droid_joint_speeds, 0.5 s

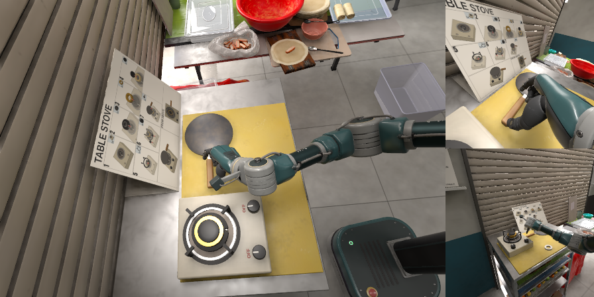R joints 41 32 -27 78 -7 -82 100, 701 -378 939, 49 -6 -87, 16 -97 16, 48, tips 15 3 125, 15 90 126, 6 43 74, -10 40 66, -21 39 59. Torso joints 727. Base. Camera 638 -76 1622, 1 -47 -88, -97 19 -12

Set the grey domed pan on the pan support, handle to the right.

[0.54, -0.39, -0.13, -1.15, -0.32, -0.13, 0.37, 0.50, 0.000, 0.000, 0.000, 0.000, 0.000, 0.000, 0.000, 0.000, 0.000, 0.000, 0.000, 0.000, 0.000, 0.000, 0.000, 0.000, 0.000, 0.000, 0.000]
